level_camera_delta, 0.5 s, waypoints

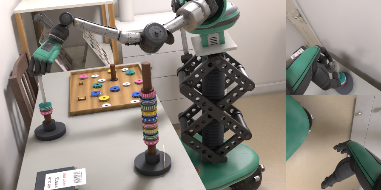R 286 942 2113, 69 70 -18, -59 69 43, 96, tips 15 -12 123, 21 106 124, 4 106 125, -13 107 122, -28 104 102. L -414 453 1239, -33 93 12, 36 0 93, 19, tips 17 -23 107, 17 -69 108, 6 -44 68, -10 -41 60, -21 -40 55. Base. Camera 1460, -3 41 91, 100 7 0

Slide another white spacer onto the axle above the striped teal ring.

R500500500t500500500i500500500r500500500 L499609499500500500498t500499499i501503499m500500500r500500500l500500500 B500500500
